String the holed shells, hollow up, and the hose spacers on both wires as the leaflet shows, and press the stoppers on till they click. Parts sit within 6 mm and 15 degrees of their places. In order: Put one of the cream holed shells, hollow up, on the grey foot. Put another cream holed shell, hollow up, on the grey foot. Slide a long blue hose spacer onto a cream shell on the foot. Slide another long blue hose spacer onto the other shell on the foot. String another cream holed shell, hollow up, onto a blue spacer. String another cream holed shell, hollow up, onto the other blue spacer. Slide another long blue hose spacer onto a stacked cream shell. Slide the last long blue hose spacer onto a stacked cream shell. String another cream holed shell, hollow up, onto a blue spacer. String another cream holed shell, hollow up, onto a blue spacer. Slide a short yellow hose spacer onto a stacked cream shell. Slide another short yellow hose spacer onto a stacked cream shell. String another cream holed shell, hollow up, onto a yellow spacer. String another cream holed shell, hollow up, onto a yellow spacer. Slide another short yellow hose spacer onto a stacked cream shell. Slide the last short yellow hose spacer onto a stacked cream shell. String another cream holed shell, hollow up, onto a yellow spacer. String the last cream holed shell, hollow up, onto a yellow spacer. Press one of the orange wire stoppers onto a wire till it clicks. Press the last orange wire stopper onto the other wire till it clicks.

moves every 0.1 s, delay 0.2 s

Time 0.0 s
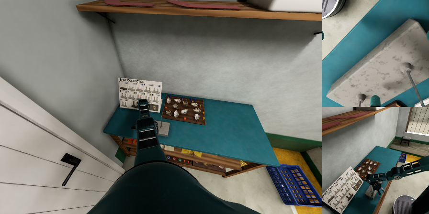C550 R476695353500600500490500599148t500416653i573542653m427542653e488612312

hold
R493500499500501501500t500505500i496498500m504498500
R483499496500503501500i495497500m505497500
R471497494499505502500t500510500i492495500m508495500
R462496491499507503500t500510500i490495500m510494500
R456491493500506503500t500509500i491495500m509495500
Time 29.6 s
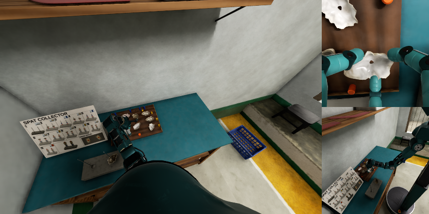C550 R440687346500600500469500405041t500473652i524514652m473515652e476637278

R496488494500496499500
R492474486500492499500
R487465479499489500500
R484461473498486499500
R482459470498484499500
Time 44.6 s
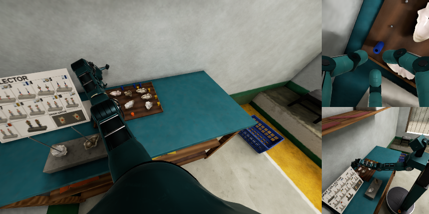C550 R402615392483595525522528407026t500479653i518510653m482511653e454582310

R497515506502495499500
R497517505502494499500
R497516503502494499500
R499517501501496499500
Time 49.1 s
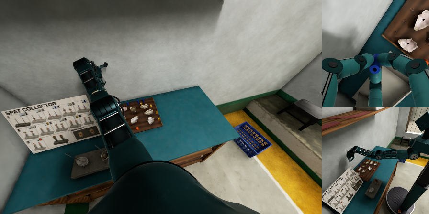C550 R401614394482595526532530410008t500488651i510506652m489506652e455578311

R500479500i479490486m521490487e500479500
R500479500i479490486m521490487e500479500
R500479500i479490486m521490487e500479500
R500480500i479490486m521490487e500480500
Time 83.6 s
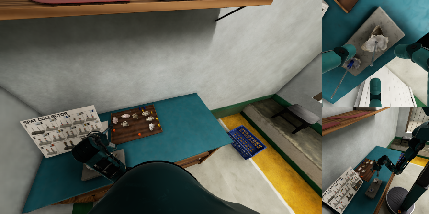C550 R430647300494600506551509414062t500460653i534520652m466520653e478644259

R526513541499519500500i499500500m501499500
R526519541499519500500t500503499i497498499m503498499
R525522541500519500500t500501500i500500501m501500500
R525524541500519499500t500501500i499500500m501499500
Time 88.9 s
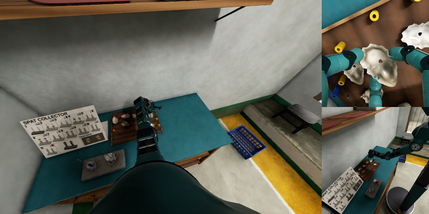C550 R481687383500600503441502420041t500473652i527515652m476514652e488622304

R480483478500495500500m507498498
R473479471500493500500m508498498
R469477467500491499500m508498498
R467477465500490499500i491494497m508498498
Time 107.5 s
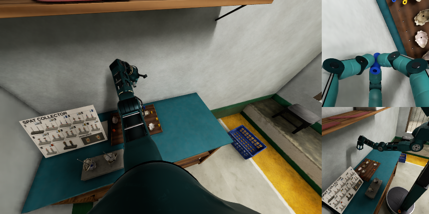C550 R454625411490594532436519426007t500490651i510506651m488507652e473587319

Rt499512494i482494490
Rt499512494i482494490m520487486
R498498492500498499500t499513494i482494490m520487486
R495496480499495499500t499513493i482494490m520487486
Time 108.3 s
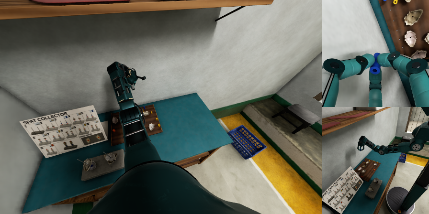C550 R452625400488595530442518420007t500490652i510506651m488507652e473598315

R487504449497486498500t499513493i482495490m520487486
R487506450497486498500t499513493i482495490m520487486
R487507450496485498500t499513493i482495490m520487486
R487507449496485498500t499513493i482495490m520487486
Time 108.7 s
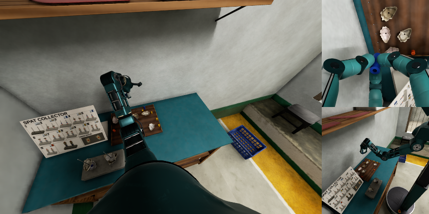C550 R446626379486596525459518410007t500490652i510506651m488507652e472614305

R487507449497485498500t499513493i482495490m520487486
R487508449497484498500t499513493i482495490m521487486
R487509450497483498500t499512493i482495490m521487485
R487509450497483498500t499512493i482495490m521487485
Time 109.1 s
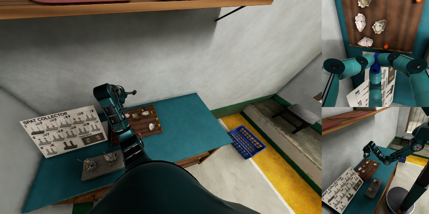C550 R441629357484597519480515403007t500490652i510506651m488507652e471624294

R487509451497483498500t499513493i482495490m521487485
R487510451497482499500t499512493i482495490m521487485
R488510451497482499500t499512493i482495490m521487485
R488510453497482498500t499512493i482495490m521487485
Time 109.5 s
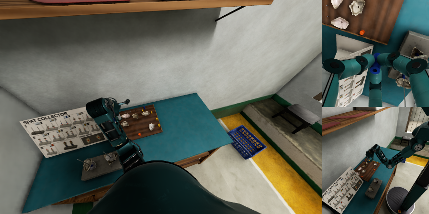C550 R436633336483598511506513401007t500490652i510506651m488507652e471632284

R488510455497482498500t499512493i482495490m521487485
R489511457497482499500t499512493i482495490m521487485
R489510460497483499500t499512493i482495490m521487485
R490509464498484499500t499512494i482496491m521487486
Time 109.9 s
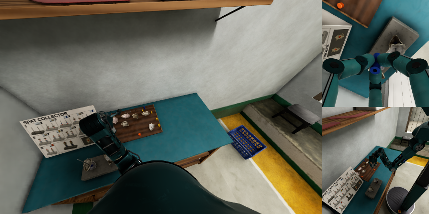C550 R431637315483599504532509406007t500490651i510506651m488507652e472637274

R492508469498486499500t499512494i483496491m521487486
R494507475498489499500t499512494i483496491
R496505484499493500500t499513493i483496490m521487485
R498502493t499513493i483496490m521487485
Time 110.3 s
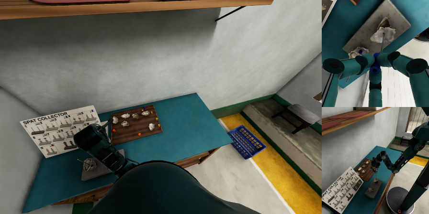C550 R427641300485599498553506415007t500489652i510506651m488507652e474641266

R500500499499499500500t499512493i483496491m521487485
Rt498512493i483496491m521487485
Rt498512493i483496491m521487485
R500505501t498512493i483496491m521487485
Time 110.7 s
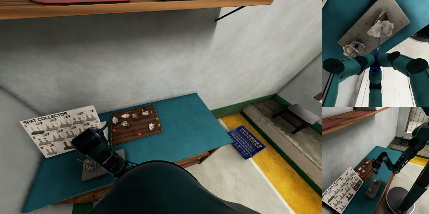C550 R426642297485599496557505418007t500490651i510506651m488507652e474641264

R500511501t498512493i483496491m521487485
R500513501t498512494i483496491m521487485
R500510500t498512494i483496492m521487485
R500507500t498512494i483496492m521487485
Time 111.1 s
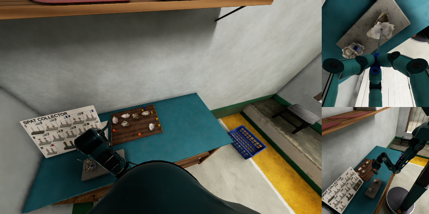C550 R426645298485599496556505418007t500489651i510506651m488507652e476642263

R500506500t498512493i483496491m521487485
R500504500t498512493i483496491m521487485
R500502500t498512494i483496491m521487485
Rt498512494i483496491m521486485
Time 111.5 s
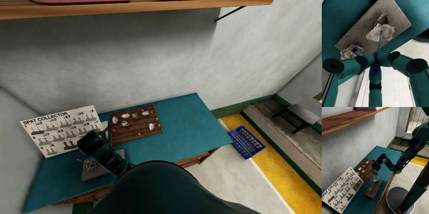C550 R426648298485599496556505418007t500489651i510506651m488507651e478643261

Rt498512494i483496491m521486485
Rt498512493i483496491m521486485
R500510500t498512493i483496491m521486485
R500525500t498512493i483496491m521486485
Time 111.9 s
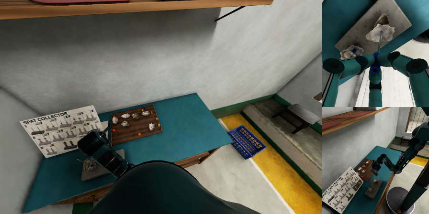C550 R426649298485599496556505418007t500489652i510506651m488507651e479644261

R500535500t498512494i483496491m521486485
R501538500t498512494i483497491m521486485
R501539501t498512494i483497491m521486485
R501538501t498512494i485495492m520487486
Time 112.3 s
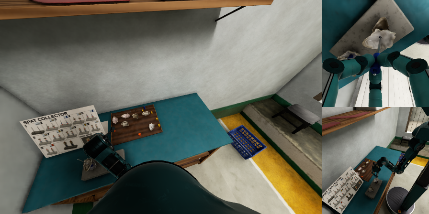C550 R426660298486599496557505418007t500489651i510506651m488507652e484646258

R500529500t499506497i492499496m510493494
R500516501t500499500i500500501m501500500
Rt500499500i501501500m499500500
Rt500498500i501501500m499500500
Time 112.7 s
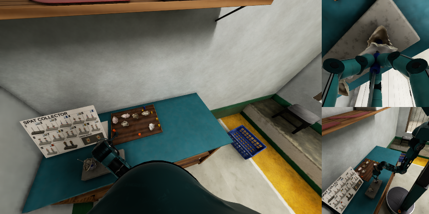C550 R426673298485599496556505418008t500489652i510506651m488507652e492648252

R500500500i502501499m499500499
Rt500497500i503502500m498501499
Rt500497500m498501499
Ri502501500
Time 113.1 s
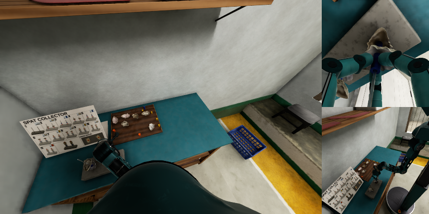C550 R426674298485599496556505418013t500487652i512507651m485508652e493649251

Rt500497500i501501500m499500500
Ri502501501m500500501
R500494500t500497501m500500501
R500481500
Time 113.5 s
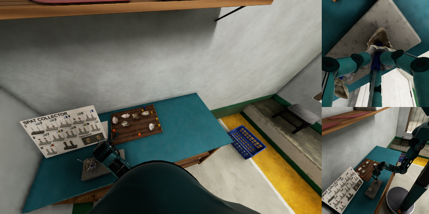C550 R426674298485599496556505418018t500484652i515509652m484509651e493649251

R500467500t500499500
R500457500
R500450500500500500500
R500447500
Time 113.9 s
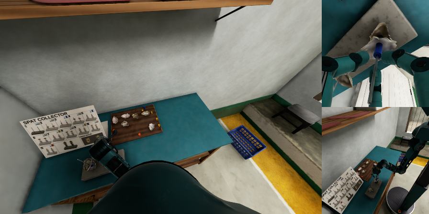C550 R426664298485599496556505418021t500481652i516509653m484509652e489648254

R503453508500502500500
R509470527502508500500
R515488544503513501500t500499500i501501500m499501500
R519500552503515501500
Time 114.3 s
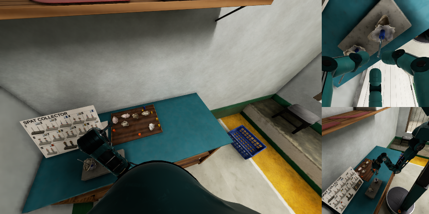C550 R427644300484599498554507416021t500481652i516509653m484509652e478643263

R520504552503514501500
R519506552504514501500
R518507551505513501500t500499500
R518508551505512501500
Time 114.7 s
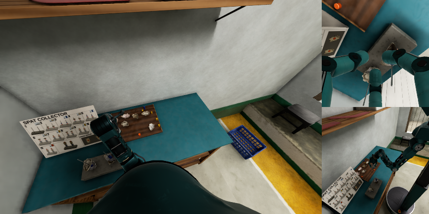C550 R435644322483598505535511407023t500480652i517510653m483510652e478641271

R518508551505511501500i501501500m499501500
R518508552505511501500
R518508552505510500500
R518508552506510500500
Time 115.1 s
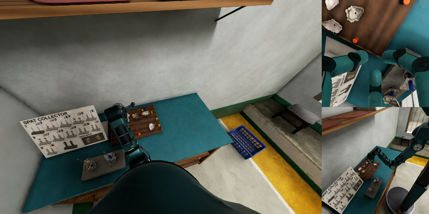C550 R443647345483598514518517403025t500479652i518510653m482510652e481639278

R518508551506509500500
R518507551505508500500
R518507552505508500500
R518507552505508500500
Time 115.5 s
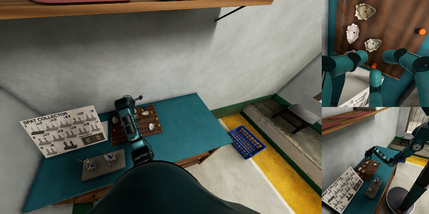C550 R451650367485596522505523403026t500479652i518511653m482511652e483635286

R517507551505507500500
R517506550506506500500
R516505548506506500500
R514503543505505499500
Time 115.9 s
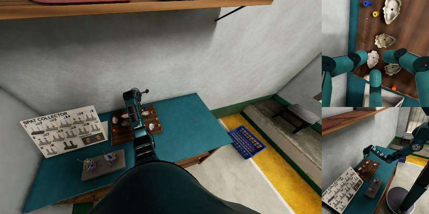C550 R458653390488595529494528404026t500479652i518511653m482511652e485628296

R511502536504504499500
R509501529503503500500
R506500521503502500500
R503500510
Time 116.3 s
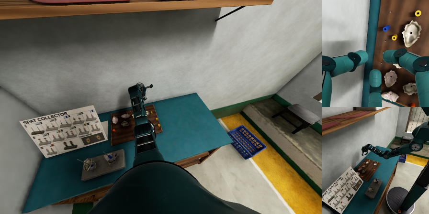C550 R464655407491593535487534407026t500479652i518511653m482511652e485618307

hold
hold
hold
R499501500
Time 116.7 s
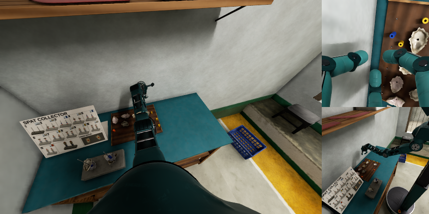C550 R466655411492593537486535407026t500479652i518511653m482511652e486613310

R499506500e500505501
R500513500e500513501
R500520500e500519500
R500525500e500521500
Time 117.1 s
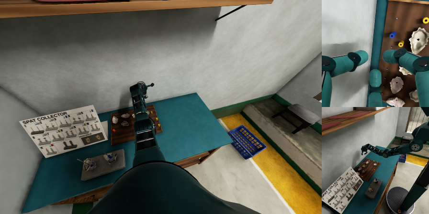C550 R465655411492593537486536408026t500479652i518511653m482511652e486613310

R500524500e500520500
R500521500e500519500
R500518500e500518501
R500517500e500519501
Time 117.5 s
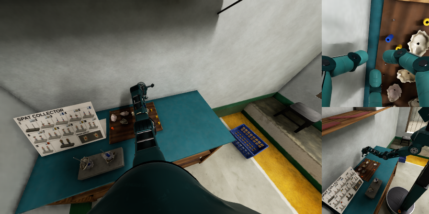C550 R466657411492593537486535407026t500479652i518511653m482511652e486614310

R500518500e500520501
R500520500e500520500
R500519500e500519500
R500519500e500519500
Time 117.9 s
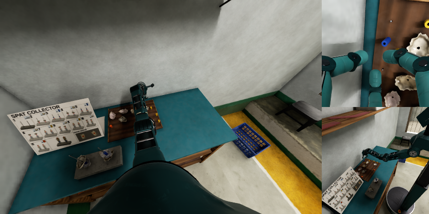C550 R465656411492593537486536408026t500479652i518511653m482511652e486612310

R500518500e500519501
R500515500e500519501
R500509500e500515501
Re500507501
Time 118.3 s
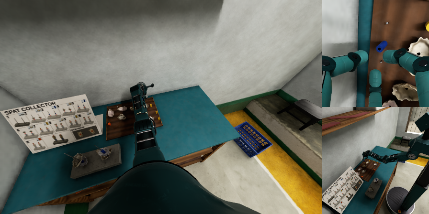C550 R465656411492593537486535408026t500479652i518511653m482511652e486612310

hold
hold
hold
hold
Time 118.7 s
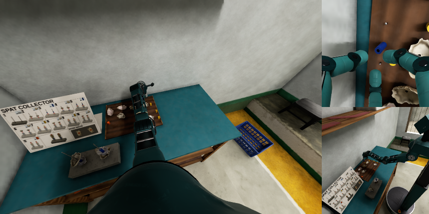C550 R465655411492593537486536408026t500479652i518511653m482511652e486613310

R500509504
R499517508499500500500
R499517508
R499516504
R499517501
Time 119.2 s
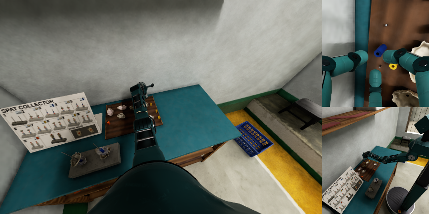C550 R465658413492593536486535407026t500479652i518511653m482511652e485611312

R499518500t500502500i497498500m502499500
R500513500t500505500i495497500m504498500
R500508500m504498500
Rt500505500i495497500m504497500
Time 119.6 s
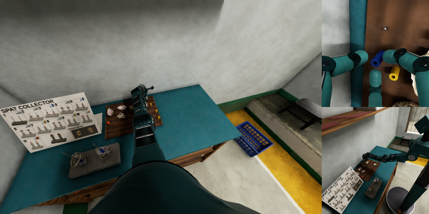C550 R465666414492593536486535407025t500480652i518510653m482510652e485607314

Rt500505500i495497500m504497500
R500496500t500505500i495497500m505497500
R500492500t500501500i498499499m501499500
R500487500t500505497i491495494m508495495
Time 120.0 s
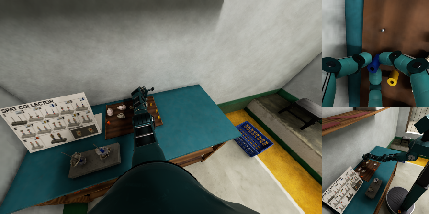C550 R465668414492593536486535407013t500486652i512507653m486508653e485606315

R500482500t500512494i483490489m516491490
R500478499t500516491i479488486m520488486
R500477500t500510494i486492492m513492492
R500485500t500510494
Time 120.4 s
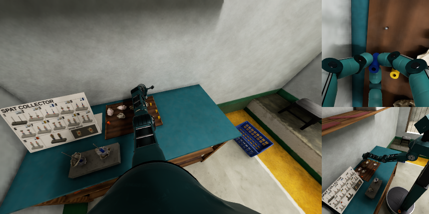C550 R465662414492593536486535407009t500487652i510506652m488507652e485608313

hold
Ri487492492
hold
R499498498
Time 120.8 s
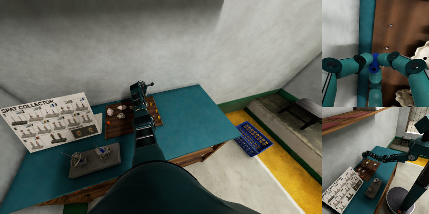C550 R465656414492593536486535407008t500487652i510506652m489506652e485609313

R494492489500499500500
R488486478499498499500
R483481468499497499500t500511495i487492492m513492492
R479478462498497499500t500513493i485490490m515491490
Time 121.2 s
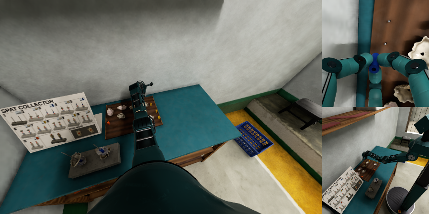C550 R463654411491593536487535407008t500487652i510506652m489506652e485611311

R477477457498496499500t500515492i483489488m517489489
R475477455498495499500i482489488m517489489
R474479454498495499500i482489488m517489489
R474480455498495498500m517489489
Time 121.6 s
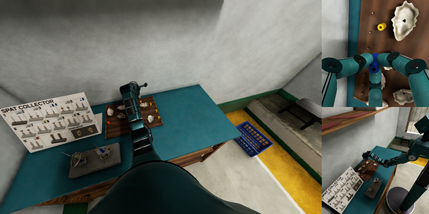C550 R454644394491594534493534406008t500487652i510506652m489506651e482621303

R475480454498495498500
R475481454498494499500t500516492i483489489m517489489
R475482454498493499500i483489489m517489489
R474482454498493498500i483489489m517489489
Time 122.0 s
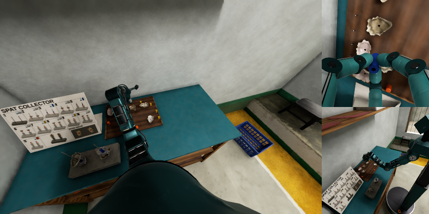C550 R444635374490594532500532405007t500487652i509505652m489506651e476626294

R474482453498493498500i483488488m517488488
R474483453498492498500t500516491i483488488m517488488
R474484453498492498500i483488488m516488489
R473484453498492498500i483488488m516488489
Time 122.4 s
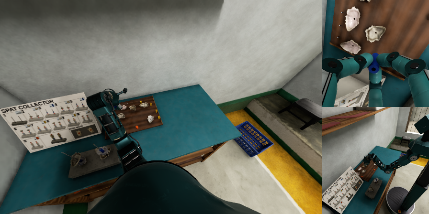C550 R433628354489595530511531406007t500487652i509505652m489506651e470628288

R473485453499491498500i483488488m516488489
R474485453499490498500i484488489m516488489
R474486453499490498500i484488489m516488489
R474487452499490499500i484488489m516488489
